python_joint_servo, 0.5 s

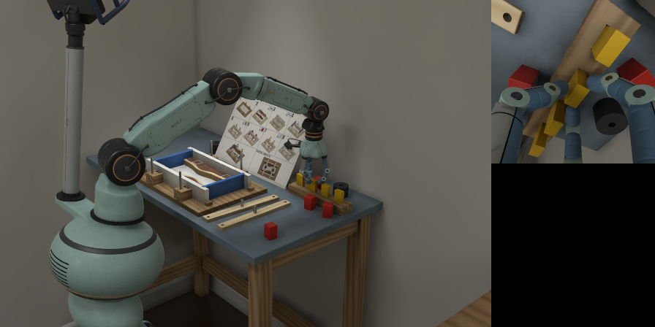R joints 16 46 61 2 64 -16, 604 -177 77, 1 0 -100, 100 -2 1, 28, tips 0 -14 146, 22 13 147, -22 13 147. Torso joints 270. Base. Camera -866 -1520 931, 61 70 -37, 75 -66 0
arm.servo_j([0.280, 0.807, 1.070, 0.041, 1.120, -0.278])
arm.gripper.move(0.028)
arm.move_thumb(0.000, -0.014, 0.146)
arm.move_index(0.022, 0.013, 0.147)
arm.move_middle(-0.022, 0.013, 0.147)
torso.move(0.270)
base.move(0.000, 0.000, 0.000)

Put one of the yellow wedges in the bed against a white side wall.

arm.gripper.move(0.019)
arm.move_thumb(0.000, -0.007, 0.146)
arm.move_index(0.019, 0.011, 0.146)
arm.move_middle(-0.019, 0.011, 0.146)
